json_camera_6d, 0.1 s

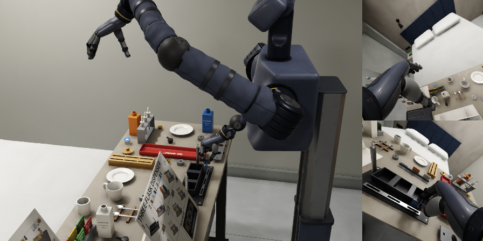R 116 180 2111, -12 94 33, -98 -17 13, 0, tips 16 40 124, 24 54 125, 7 53 125, -11 42 56, -22 42 51. L -238 -222 1588, 2 89 45, 100 0 -5, 96, tips 15 12 123, 21 -106 124, 4 -106 125, -13 -107 122, -28 -104 102. Base. Camera 1183, -2 -89 -45
{"right": {"position": [0.116, 0.180, 2.111], "rotation": [-0.178, 0.303, -0.936, -0.977, -0.171, 0.131], "gripper": 0.000, "thumb": [0.016, 0.040, 0.124], "index": [0.024, 0.054, 0.125], "middle": [0.007, 0.053, 0.125], "ring": [-0.011, 0.042, 0.056], "little": [-0.022, 0.042, 0.051]}, "left": {"position": [-0.238, -0.222, 1.588], "rotation": [0.046, -0.446, 0.894, 0.999, 0.003, -0.051], "gripper": 0.096, "thumb": [0.015, 0.012, 0.123], "index": [0.021, -0.106, 0.124], "middle": [0.004, -0.106, 0.125], "ring": [-0.013, -0.107, 0.122], "little": [-0.028, -0.104, 0.102]}, "base": [0.000, 0.000, 0.000]}

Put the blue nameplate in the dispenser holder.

{"right": {"position": [0.119, 0.184, 2.111], "rotation": [-0.177, 0.369, -0.912, -0.980, -0.151, 0.129], "gripper": 0.000, "thumb": [0.017, 0.057, 0.117], "index": [0.022, 0.046, 0.122], "middle": [0.006, 0.044, 0.120], "ring": [-0.011, 0.043, 0.056], "little": [-0.021, 0.041, 0.051]}, "left": {"position": [-0.238, -0.222, 1.588], "rotation": [0.046, -0.446, 0.894, 0.999, 0.003, -0.050], "gripper": 0.096, "thumb": [0.015, 0.012, 0.123], "index": [0.021, -0.106, 0.124], "middle": [0.004, -0.106, 0.125], "ring": [-0.013, -0.107, 0.122], "little": [-0.028, -0.104, 0.102]}, "base": [0.000, 0.000, 0.000]}
